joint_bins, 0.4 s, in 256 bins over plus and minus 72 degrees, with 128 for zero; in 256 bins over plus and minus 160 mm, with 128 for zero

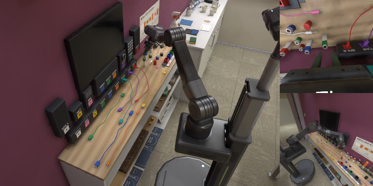R joints 53 64 37 19 62 -50, 524 -621 137, 41 -7 -91, 18 98 0, 30. Torso joints 523. Base. Camera 173 894 1113, 19 -72 -67, -97 -25 0

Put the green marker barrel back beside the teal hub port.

128 130 125 128 129 128 70 128 128 128 128
